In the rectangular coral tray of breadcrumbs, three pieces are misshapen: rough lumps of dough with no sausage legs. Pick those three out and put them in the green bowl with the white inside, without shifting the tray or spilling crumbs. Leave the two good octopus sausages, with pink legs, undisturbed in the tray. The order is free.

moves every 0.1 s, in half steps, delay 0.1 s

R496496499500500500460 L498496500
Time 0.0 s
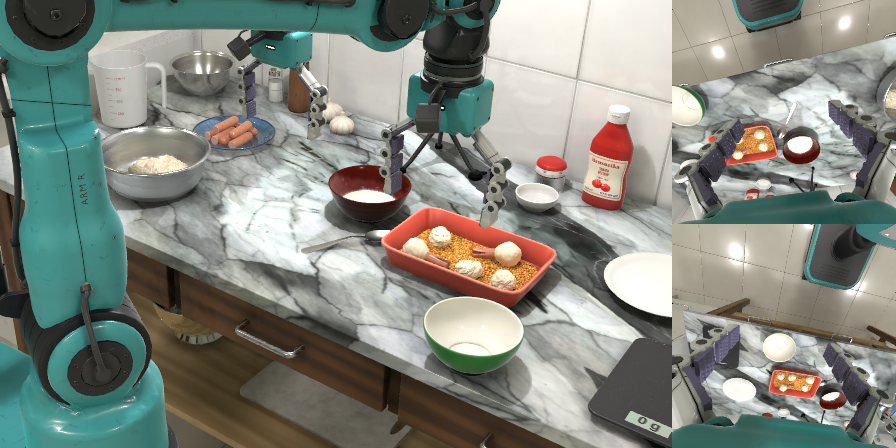C530 R533633494500600500419500559116e437558446 L483651589500600500419500559116e399569524

R501508520502500498460
R506526553503498496460
R512544587505498497460 L496498499
R515552607507498497472
R515556615507498495500
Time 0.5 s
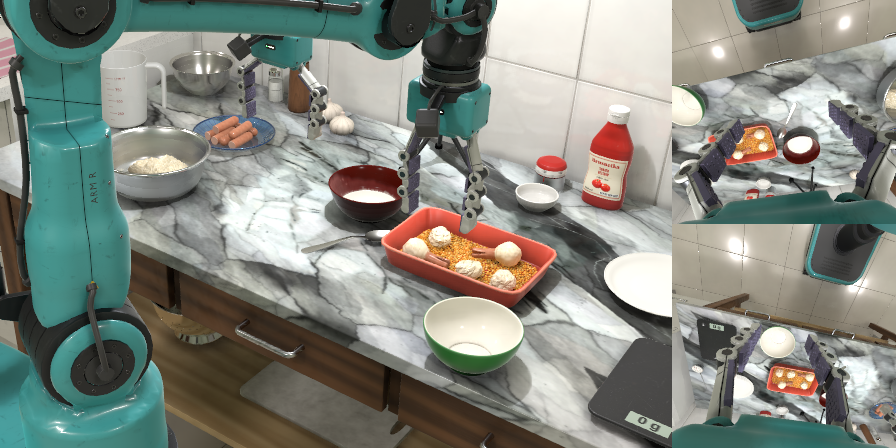C530 R534638504501600502419500558065e441558448 L483651589500600500419500559116e399569524

R515556617507498495500
R513558617509498493500
R515558617509498493500
R515558617509498493500
R515558617509496495500
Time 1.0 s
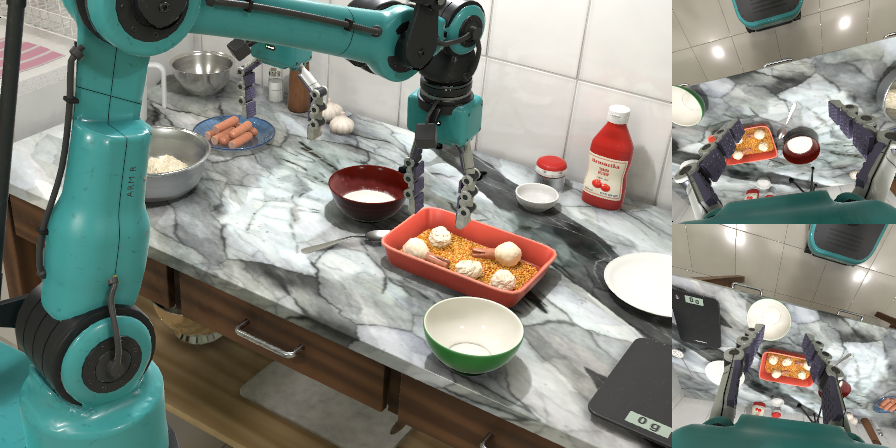C530 R538651529505600506418501557058e453560459 L483651589500600500419500559116e399568524

R515558617509496495500
R515558615509498495500
R515558615509498495500
R515558617509498495500
R517558618509498493500
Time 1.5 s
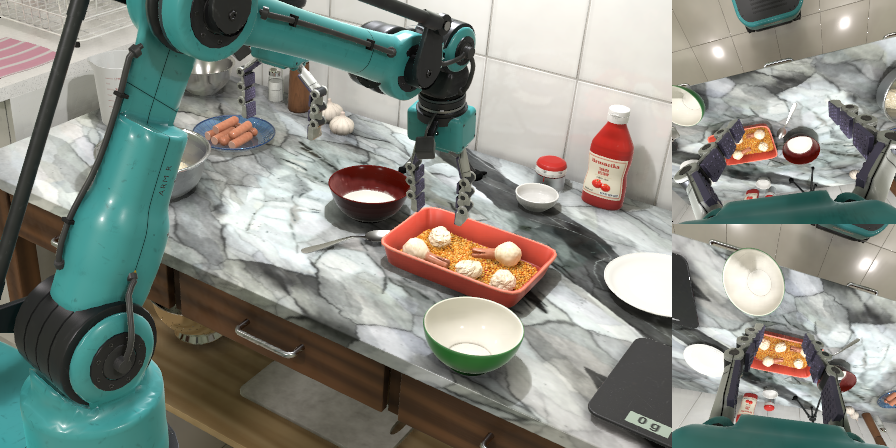C530 R542665554508599512417500555058e465567474 L483651589500600500419500559116e399568524

R517558618507498493500
R515556617507498493500
R515556615509496495500
R517558616509496495500
R517558616509498495500
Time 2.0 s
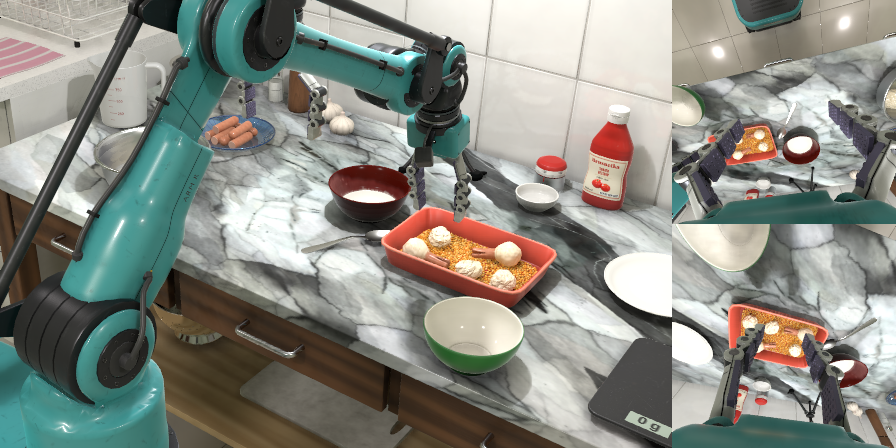C530 R546678580512598517416501554058e474579490 L482651589500600500419500559116e399568524

R517558618509498493500
R515558615509498493500
R516558613509498493500
R516560610507498495500
R516562597507498495500
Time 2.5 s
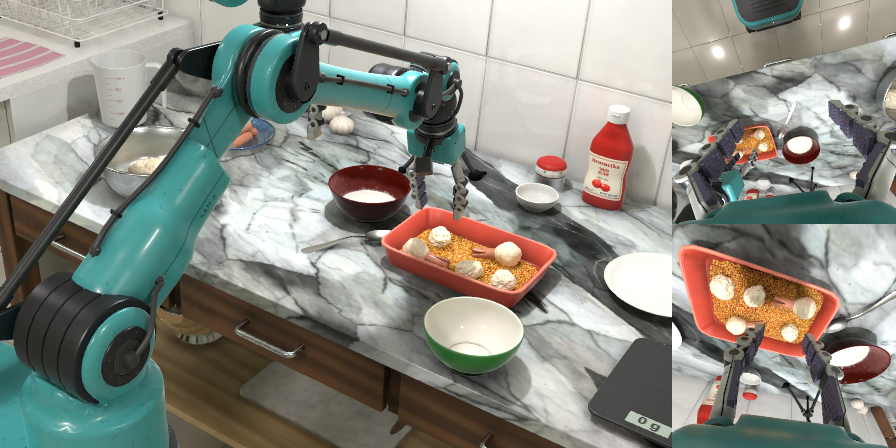C530 R550693608515596522415501552058e482602509 L482651589500600500419500559116e399568524

R513562575507498495500
R509546548
R503524523
hold
hold
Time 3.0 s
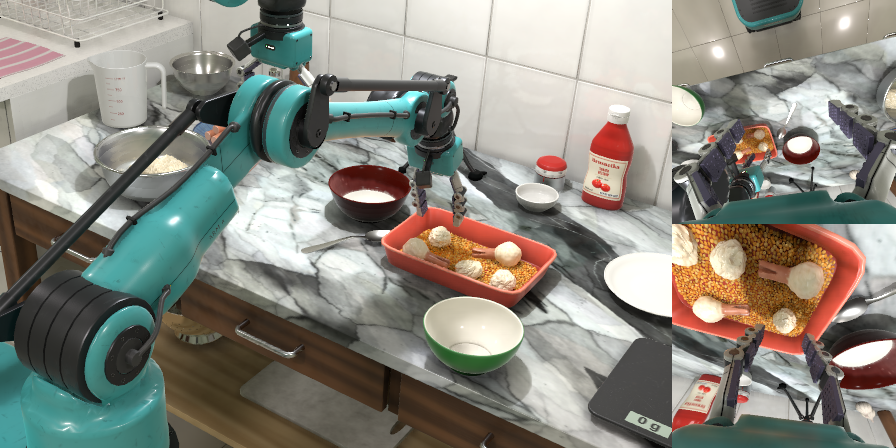C530 R552702618517595525414502552058e484616516 L482651589500600500419500559116e399568524

R500496498
hold
hold
R498496498
R498494498
R496492497
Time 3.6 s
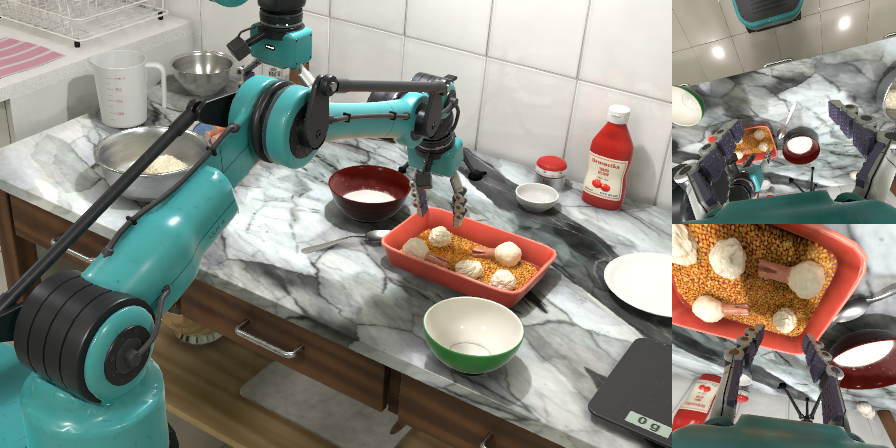C530 R552702618517595525414501552058e484616516 L482651589500600500419500559116e399568524

hold
R498494498
hold
hold
R500516500
R502536500
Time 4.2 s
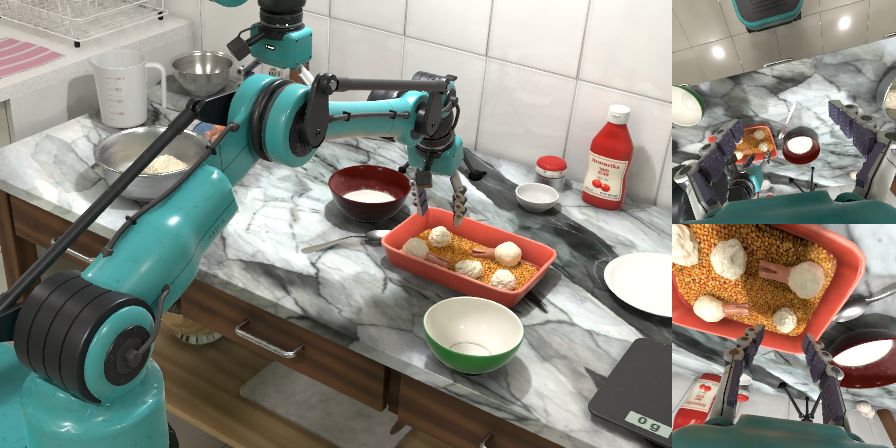C530 R552703618517595525414501552058e484616516 L482651589500600500419500559116e399568524

R504550503
R504550503
R502540502
R500528500
R500514500
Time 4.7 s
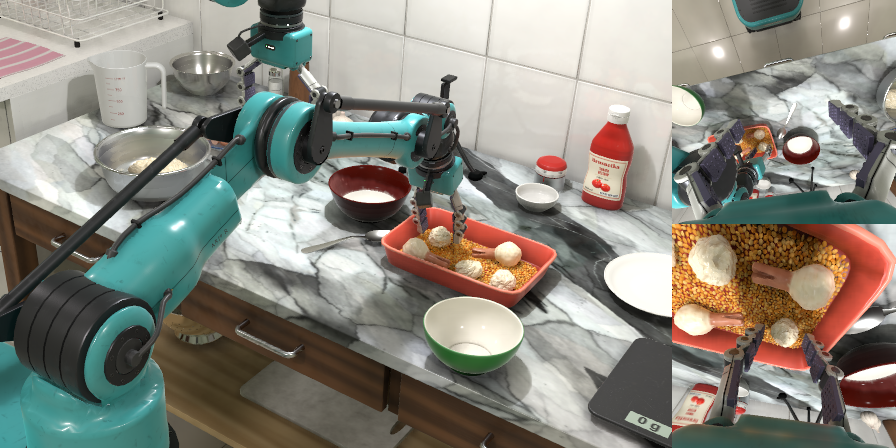C530 R553713619517595525414501552058e485623517 L482651589500600500419500559116e399568524

hold
hold
hold
hold
hold
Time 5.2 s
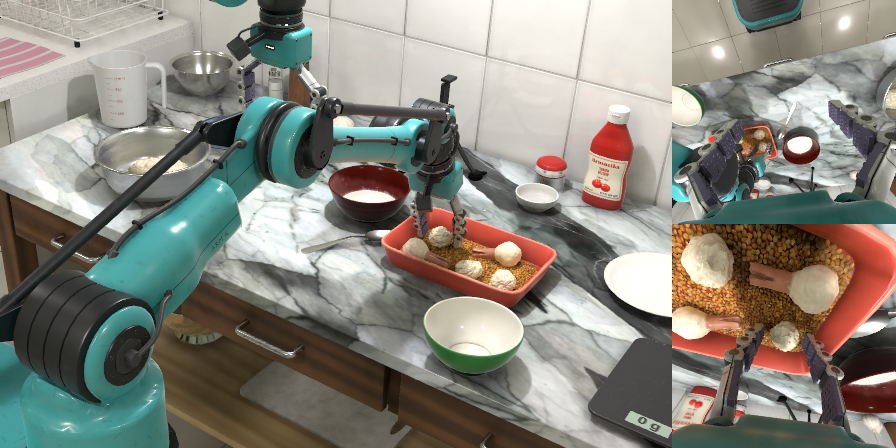C530 R553714619517595525414501552058e485624518 L482651589500600500419500559116e399568524

hold
R498496498500500498477
hold
hold
R498496500
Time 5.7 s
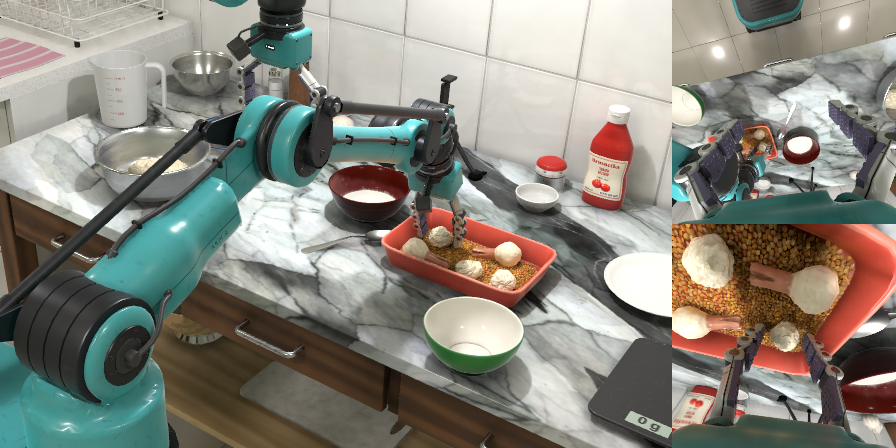C530 R553714619518595525414502552052e485623518 L482651589500600500419500559116e399568524

hold
hold
R498490498
R497472493
R494446485500502502500
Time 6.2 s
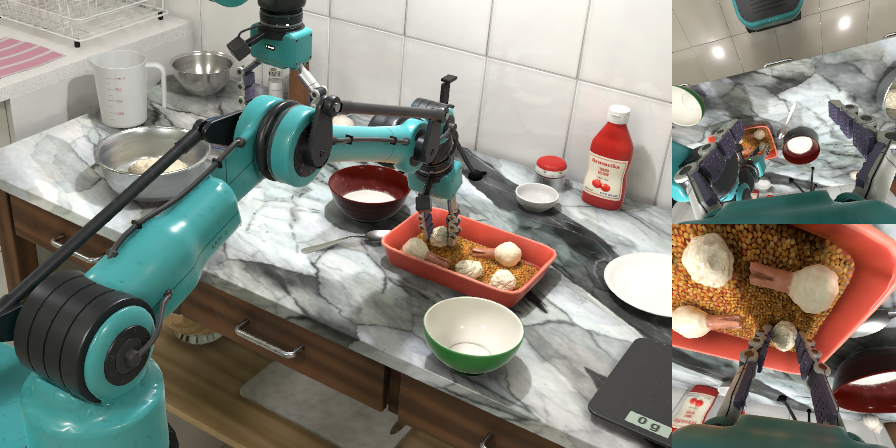C530 R553713619518595525414502552035e485623518 L482651589500600500419500559116e399568524

R494414475500508502500
R495398455499514504500
R497402427499520506500
R503422399497524506500
R506452378497526506500
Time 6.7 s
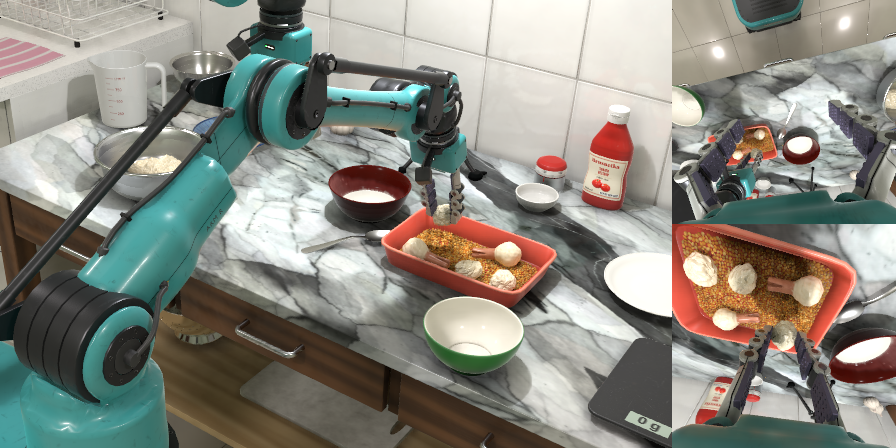C530 R553696610517596524419500559035e483608512 L482651589500600500419500559116e399568524

R512474366497528506500
R512490360497528508500
R512496360497528508500
R512500360497526508500
R512500360495526507500
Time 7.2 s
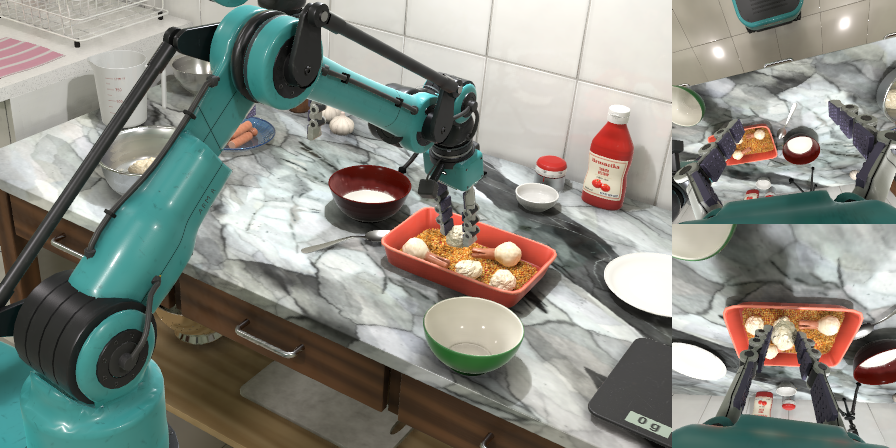C530 R555692582517597519433497574035e481589498 L482651589500600500419500559116e399568524

R513500358495528507500
R512498360495528507500
R512498360495528507500
R512498366495526507500
R510498378497524506500
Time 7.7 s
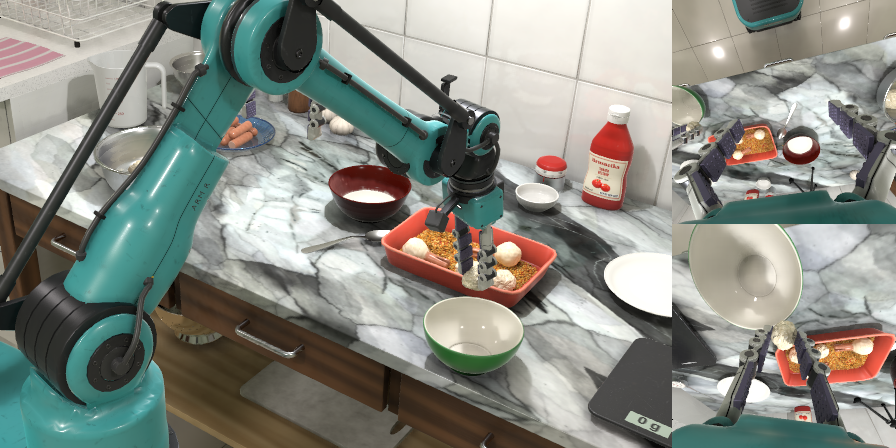C530 R559692549515598513451496587035e481578483 L483651589500600500419500559116e399568524

R508498402497518504500
R503498440498512502500
R500498474
hold
hold
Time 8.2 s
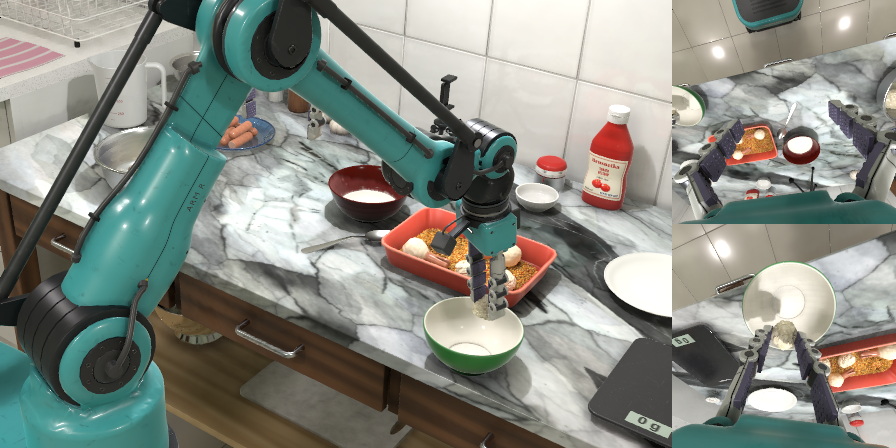C530 R560693536514598511459496591035e480575478 L483651589500600500419500559116e399568524

R498496500
hold
hold
hold
hold
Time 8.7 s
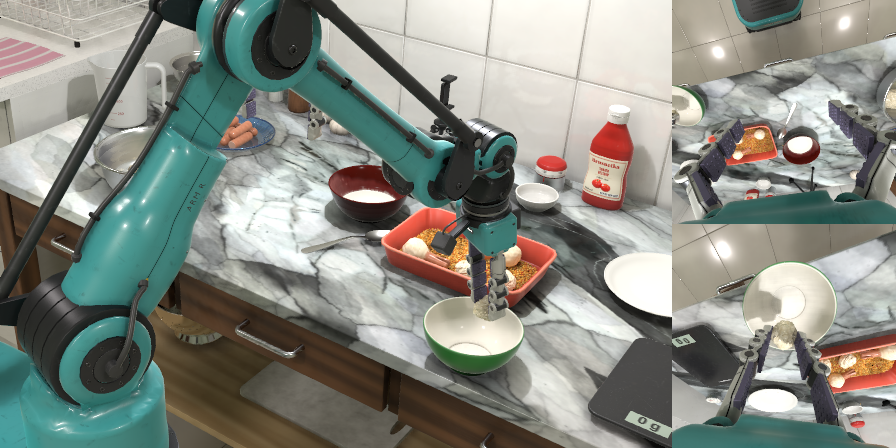C530 R560693536514598510459496591035e481575478 L483651589500600500419500559116e399568524

hold
hold
hold
hold
hold
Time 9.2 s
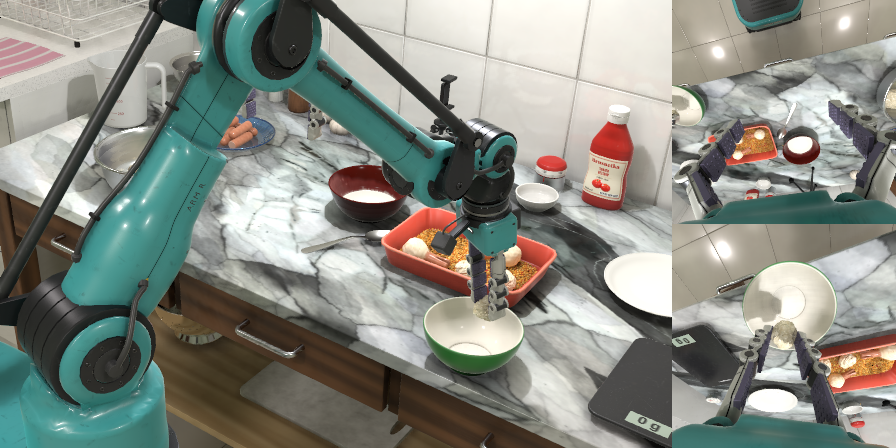C530 R560693536514598510459496591035e481575478 L483651589500600500419500559116e399568524

hold
hold
hold
hold
hold
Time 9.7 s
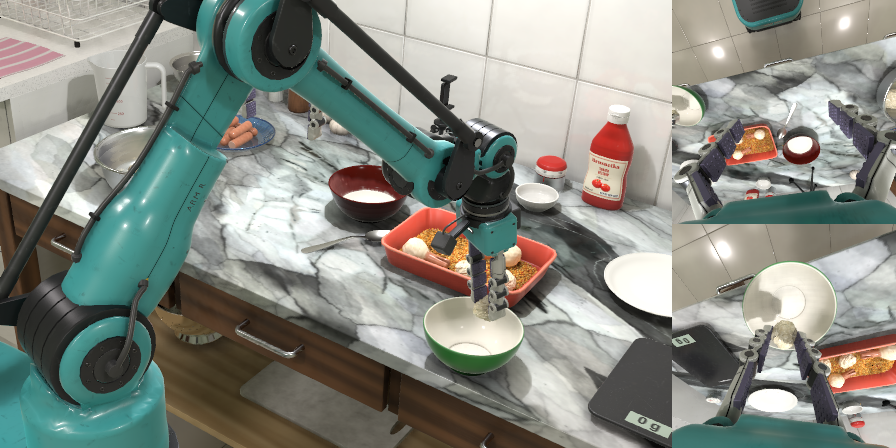C530 R560693536514598510459496591035e481575478 L483651589500600500419500559116e399568524

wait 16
R500522502
R499548504
R501568506
R501568506
R501554504
R500538502
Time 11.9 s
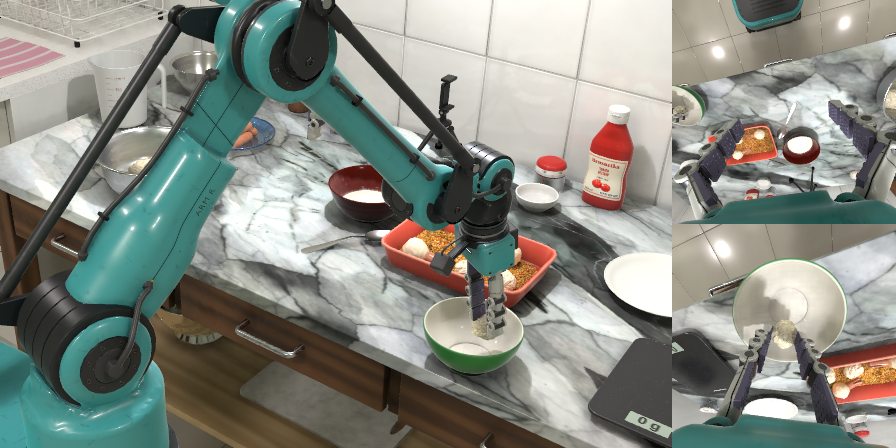C530 R561703537514598510459496591035e485580481 L483651589500600500419500559116e399568524

R498520500
hold
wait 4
R498496502
R496496501
hold
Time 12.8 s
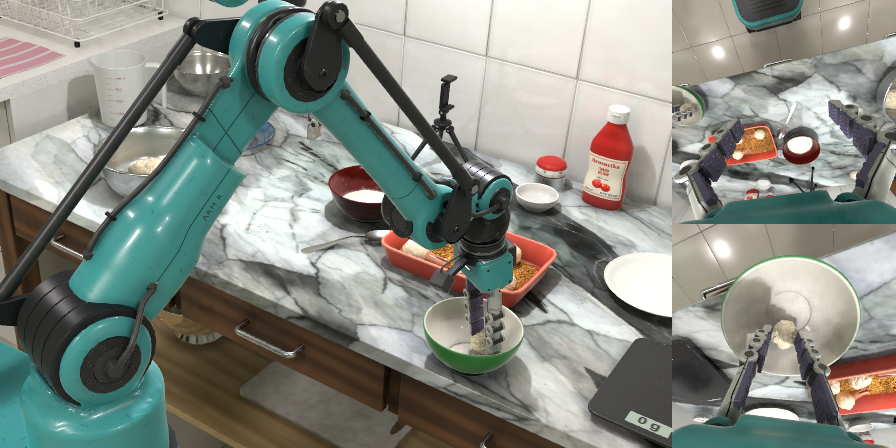C530 R561709537514598510459496591035e488583483 L483651589500600500419500559116e399568524

hold
hold
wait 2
R498496500500500500514
hold
hold
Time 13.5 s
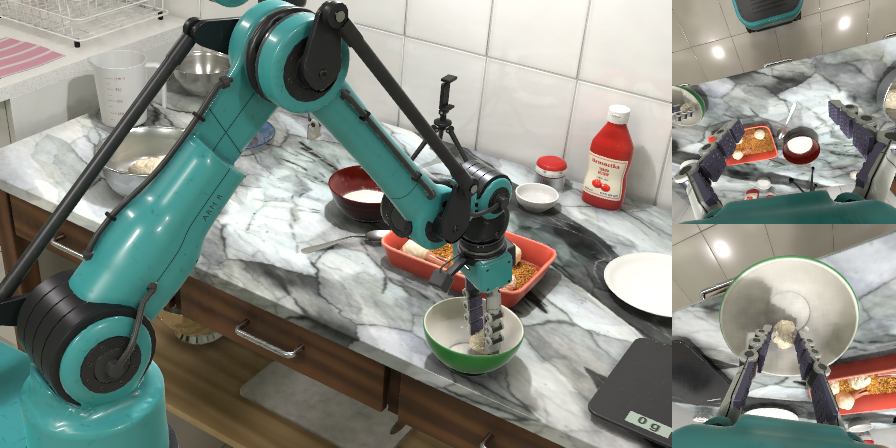C530 R561709537514598510459496591035e488583484 L483651589500600500419500559116e399568524

hold
R498492500
R498468500
R498438500
R496408516500506502500
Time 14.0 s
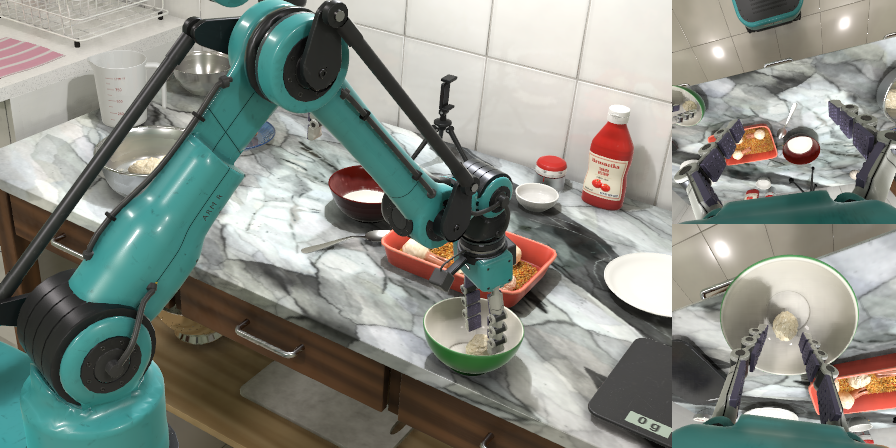C530 R561708537514598510459496591049e487583483 L483651589500600500419500559116e399568524

R496398538498514502500
R497420576496518501500
R500452609496520501500
R501486632496522501500
R500504639498522502500
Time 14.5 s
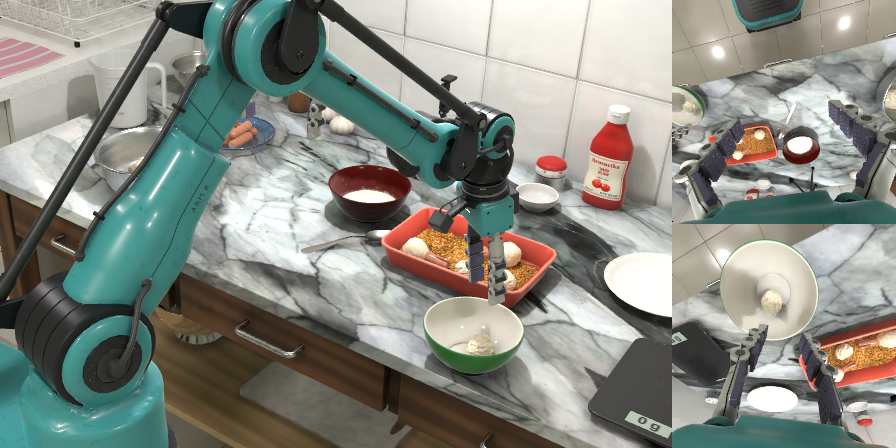C530 R561691548513599507467498594049e482579484 L482650589500600500419500559116e399568524

R500514639498522502500
R498516637498520502500
R498522635498520502500
R499528629498520502500
R501542603498518500500
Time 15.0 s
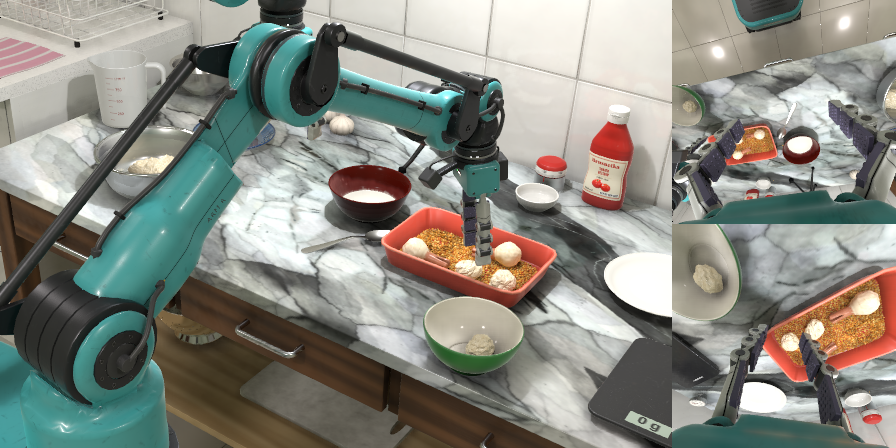C530 R562695581512599501484501599049e488602505 L482651589500600500419500559116e399568524

R501550575500514500500
R498540540
R498520516502504500500
hold
hold
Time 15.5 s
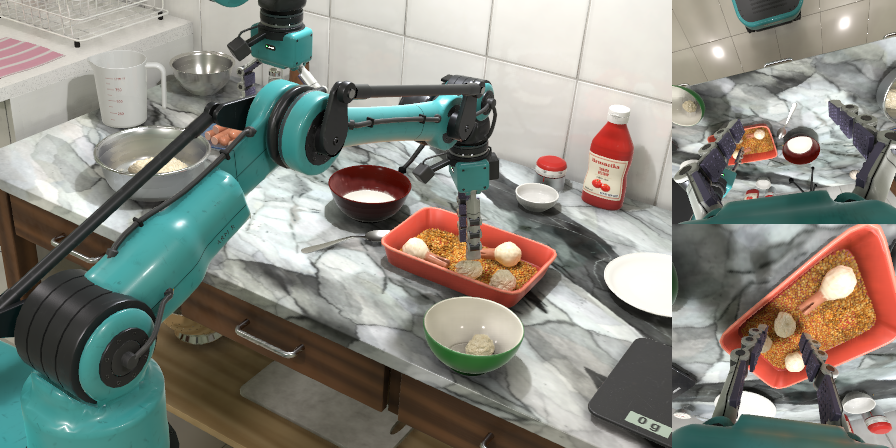C530 R562703593511599499492502600049e490616512 L483651589500600500419500559116e399568524

hold
hold
hold
R500514498
R502534498
R504548499
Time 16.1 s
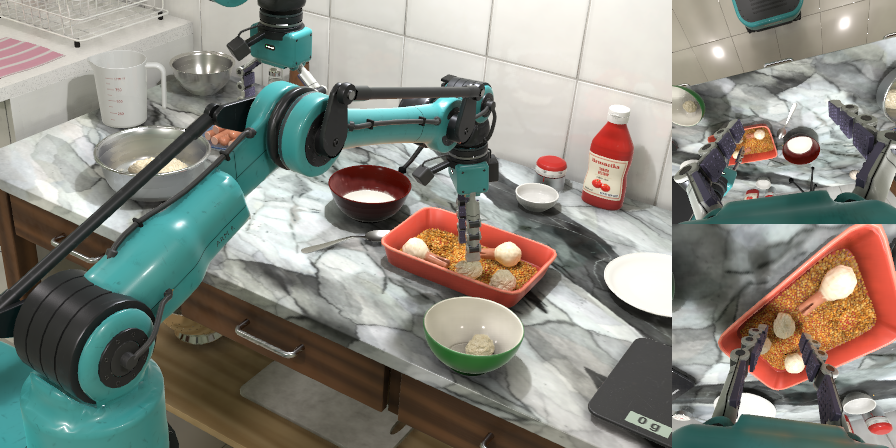C530 R562705593511599500492501600049e490617512 L482651589500600500419500559116e399568524

R502550498
R500540498
R498528498
R498514500
hold
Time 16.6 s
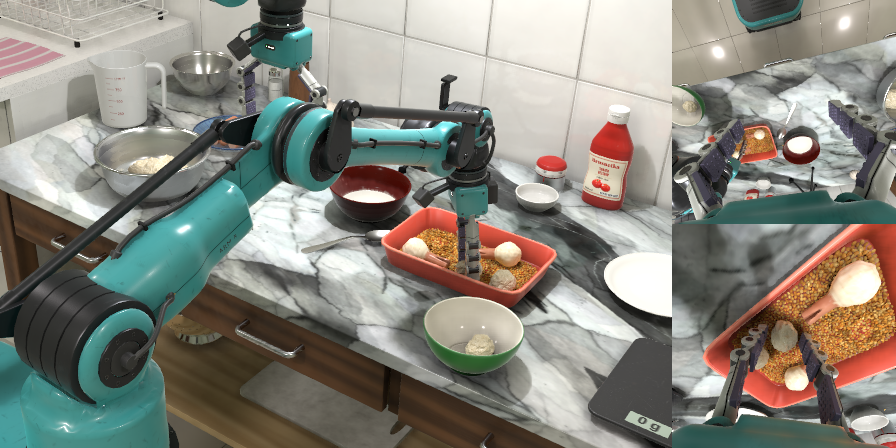C530 R563714593511599500492501600049e491622513 L482651589500600500419500559116e399568524

hold
hold
R498496498500500500481
hold
hold
hold
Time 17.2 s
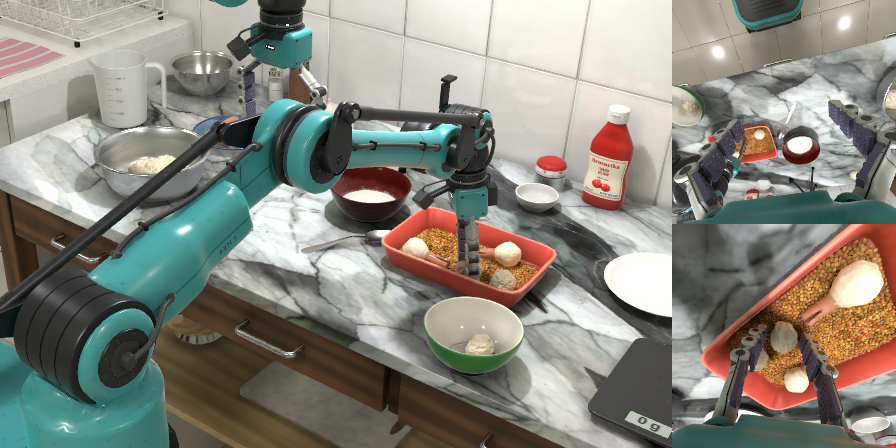C530 R563714593511599500492501600046e491623513 L482651589500600500419500559116e399568524

R498496500
hold
R498494500
R496478497
R495454493
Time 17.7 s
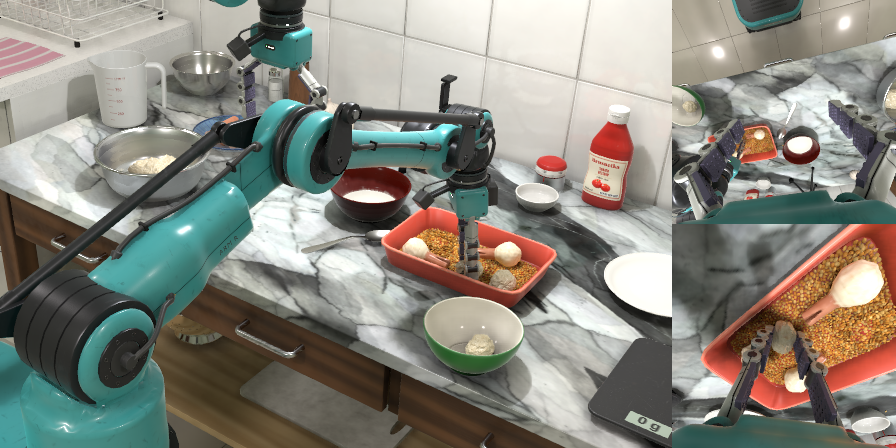C530 R563714593511599500492501600031e491622513 L482651589500600500419500559116e399568524

R492422485500504500500
R488398472500506502500
R482398443501508504500
R479412412501510506500
R476444385501510506500
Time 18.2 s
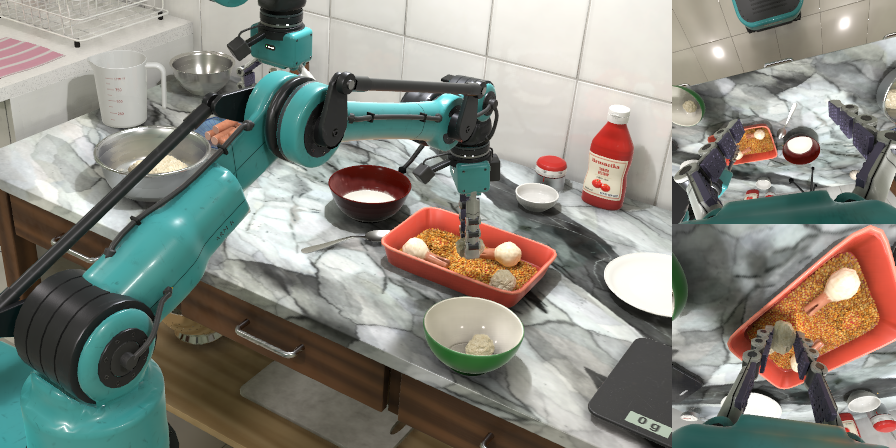C530 R561697587509600500496501600030e488604506 L482651589500600500419500559116e399568524

R474470371501510508500
R473490365501510508500
R474496363499512508500
R474500363499512508500
R473500365499510508500
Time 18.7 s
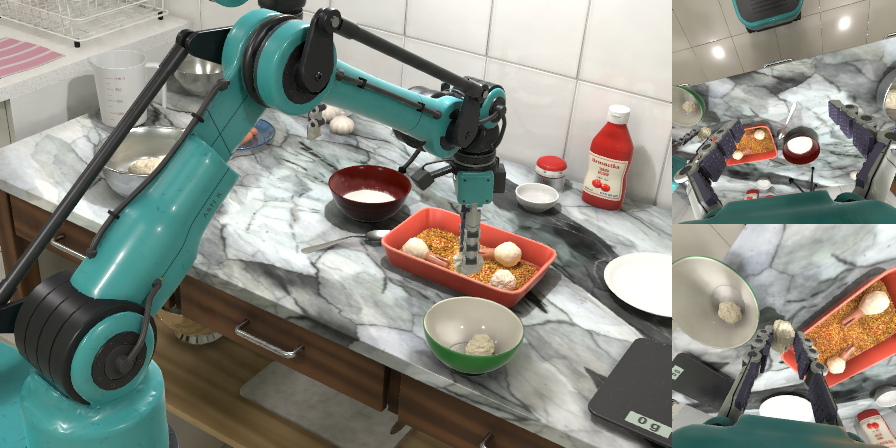C530 R556693562505600500503499600030e485588493 L482651589500600500419500559116e399568524

R474500375499510508500
R478500392499508506500
R486498429
hold
hold
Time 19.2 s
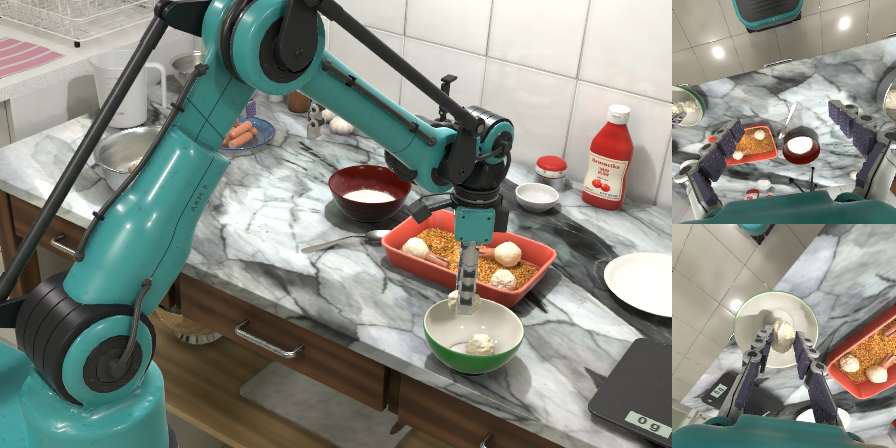C530 R552693537501600501510499600030e481577481 L483651589500600500419500559116e399568524

R498498500
hold
R496496499
hold
R496500499
R498524500
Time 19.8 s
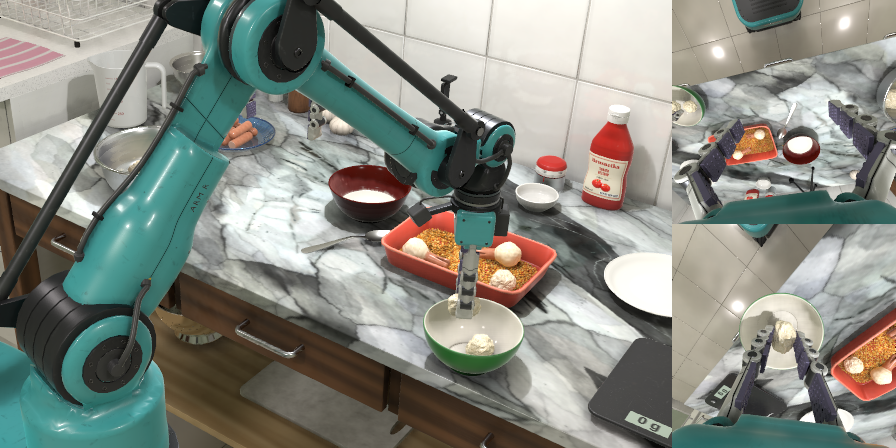C530 R552693536500600500510500600030e481577481 L483651589500600500419500559116e399568524

R498550500
R498568500
R498568500
R496556499
R496540499
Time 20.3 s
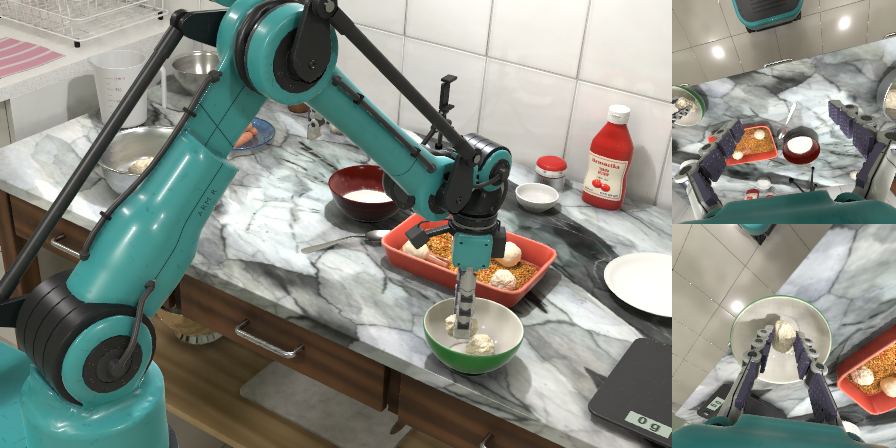C530 R552704536500600500510500600030e485582484 L483651589500600500419500559116e399568524

R496522499
hold
hold
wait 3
R498496498500500500527
hold
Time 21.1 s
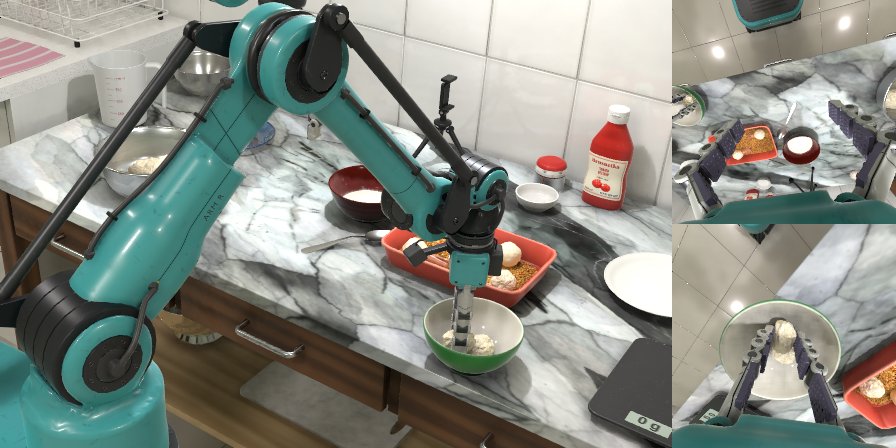C530 R551710536500600500510500600030e488585486 L483651589500600500419500559116e399568524

hold
R498496500
hold
hold
R498492502
R499470504
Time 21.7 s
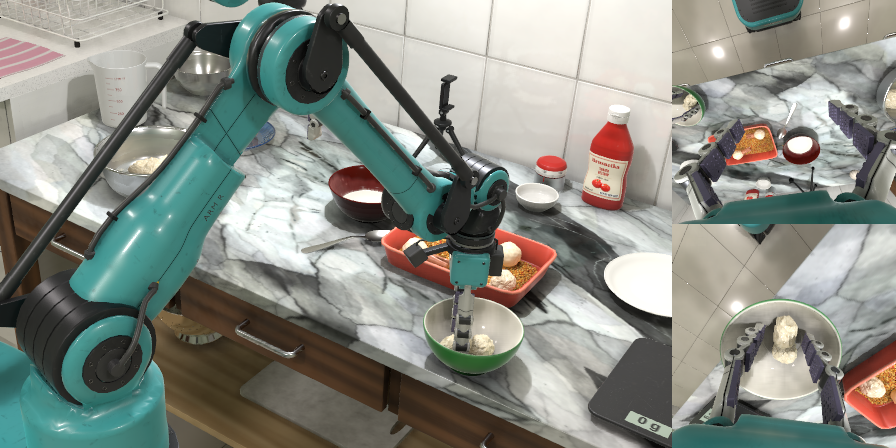C530 R552710536500600500510500600057e488585486 L483651589500600500419500559116e399568524

R501442506
R507414519500498498500
R513400534501498494500
R529414565501496492500
R541440591499496490500
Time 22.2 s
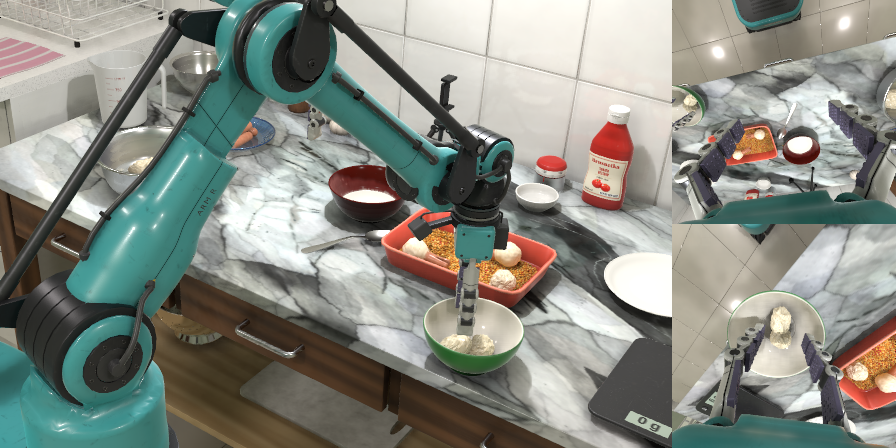C530 R553698539501600500509500600057e484580484 L483651589500600500419500559116e399568524

R550474611499494490500
R556498617501494490500
R555512619501494490500
R555518619501494490500
R554524617501494490500
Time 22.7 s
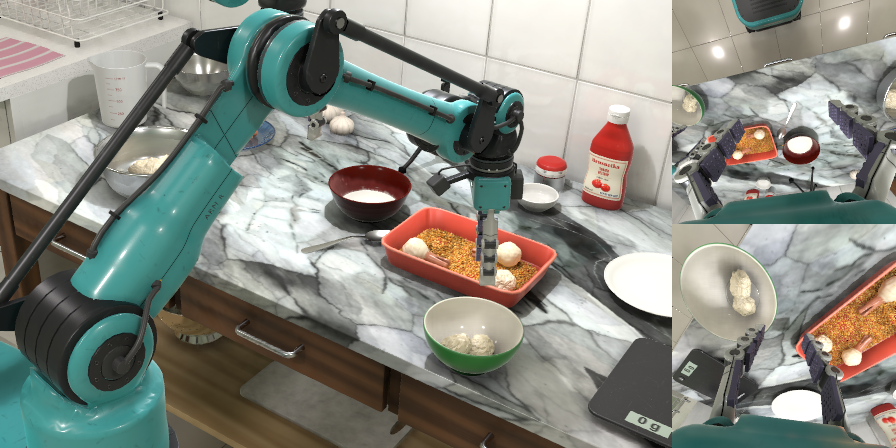C530 R565692564507600500505500600057e489594496 L483651589500600500419500559116e399568524

R550532611503496490500
R542542589503496490500
R529550563503496492500
R517538535
hold
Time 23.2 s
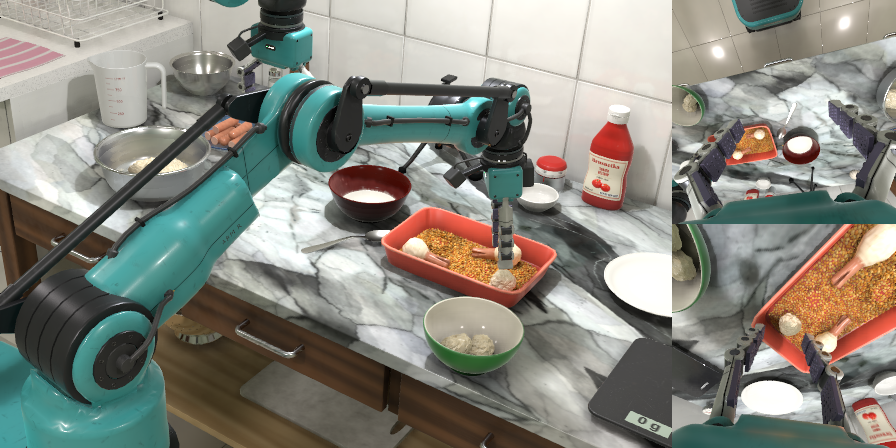C530 R574700582512599500502499600057e494613506 L483651589500600500419500559116e399568524

hold
hold
hold
hold
R500516500
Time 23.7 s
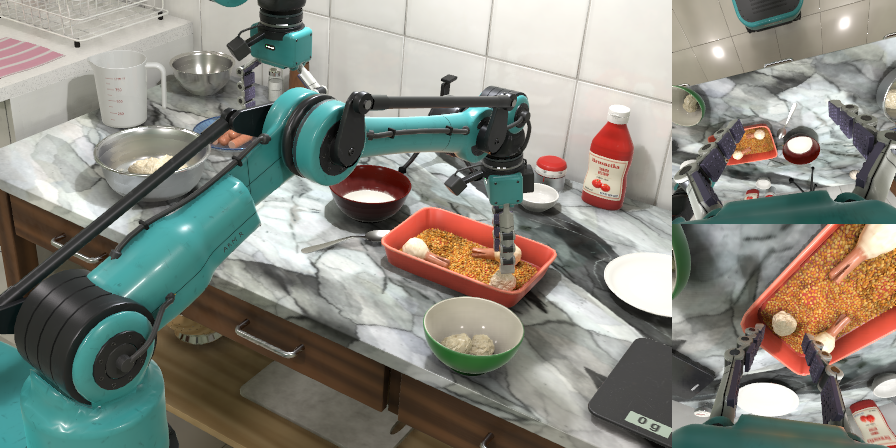C530 R575703584513599501501499600057e495617507 L482651589500600500419500559116e399568524

R500536502
R502550502
R502550502
R500540500
R498528500
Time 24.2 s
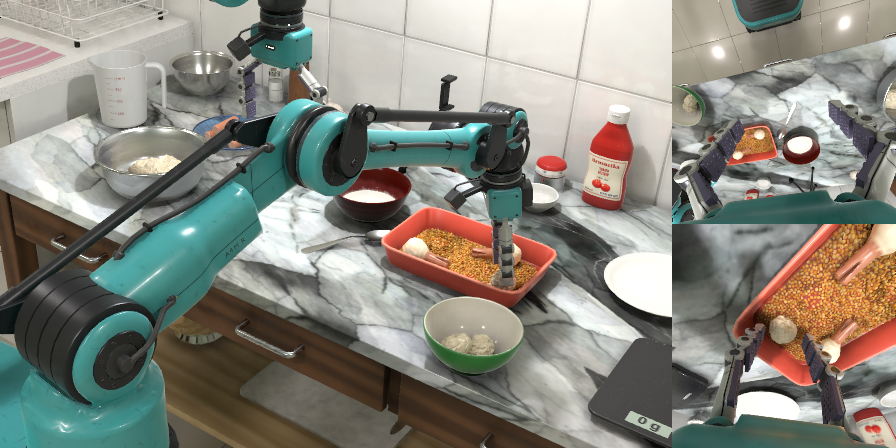C530 R576710585513599501501498600057e496621508 L483651589500600500419500559116e399568524

R498514500
hold
hold
hold
hold
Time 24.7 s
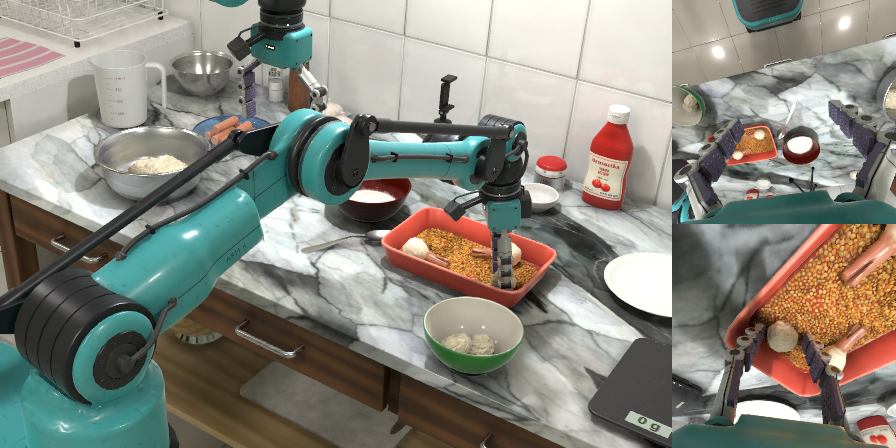C530 R576714585513599501501498600057e497624509 L483651589500600500419500559116e399568524

hold
hold
hold
hold
hold
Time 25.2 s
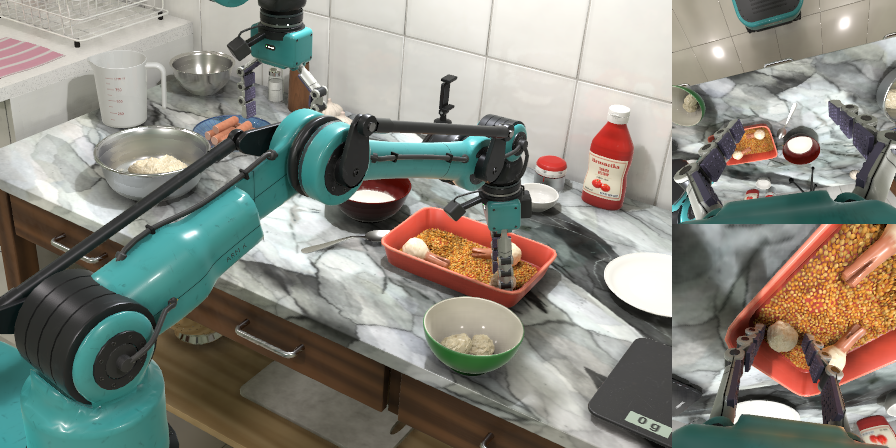C530 R576714585513599501501498600057e497624509 L483651589500600500419500559116e399568524

hold
R498496498500500500478
hold
hold
hold
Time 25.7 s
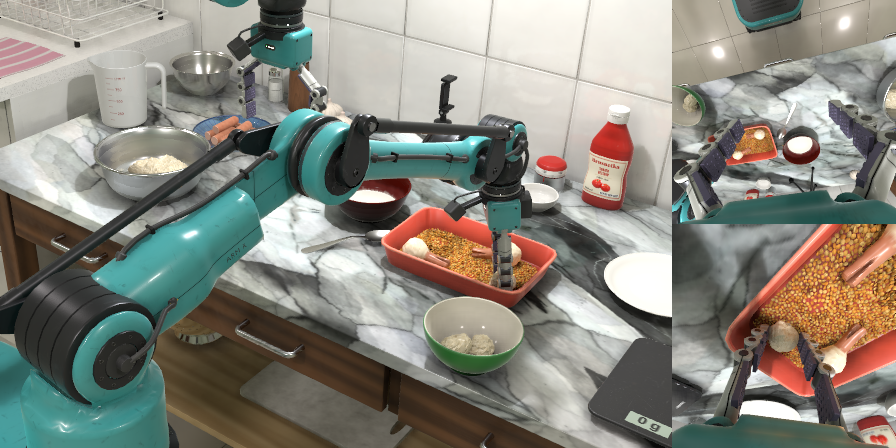C530 R576714585513599501501499600036e497624509 L483651589500600500419500559116e399568524

hold
hold
R496488499
R494470497
R491444491
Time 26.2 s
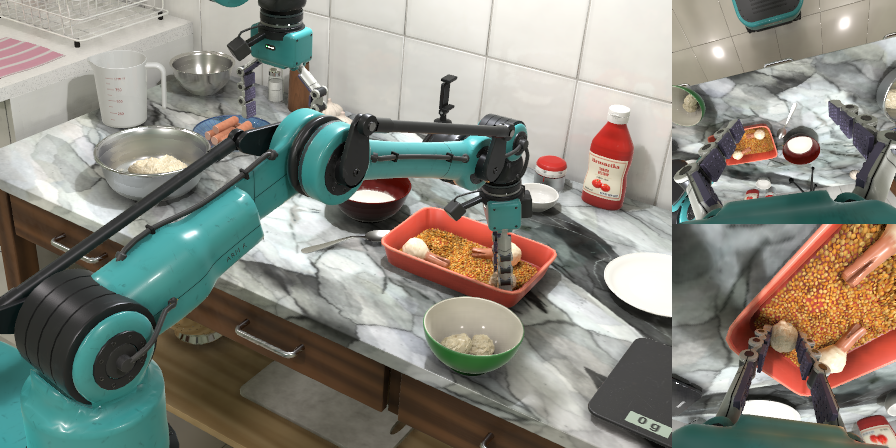C530 R576714585513599501501499600036e497624509 L483651589500600500419500559116e399568524

R486414484500502500500
R481398465502504502500
R471400439
R461422409503504505500
R454452388503504505500
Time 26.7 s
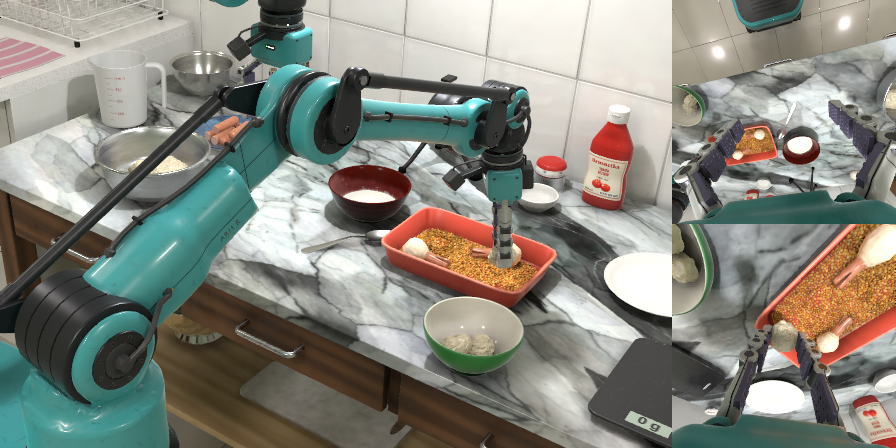C530 R572697578512599502503498600036e493608504 L483651589500600500419500559116e399568524

R452476376503506505500
R450492373501506504500
R452498372501506504500
R452500372501506506500
R454500376
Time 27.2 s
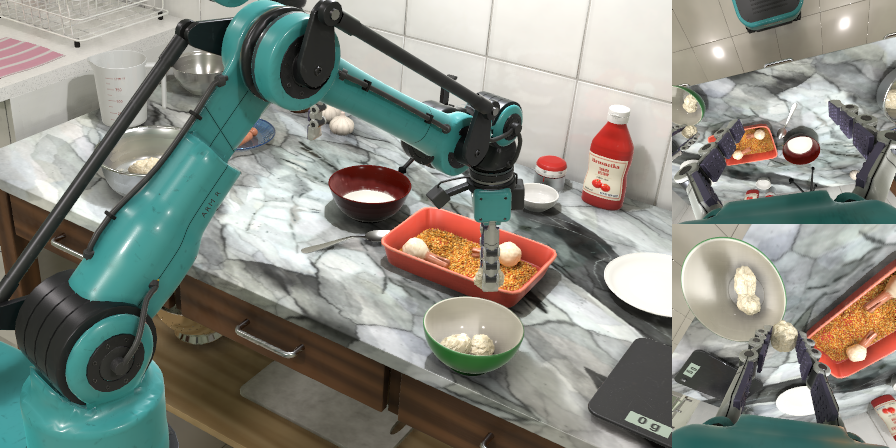C530 R561693549510599505508495600036e484582486 L483651589500600500419500559116e399568524

R456500388501504506500
R464500412
R479500448
R491498478
hold
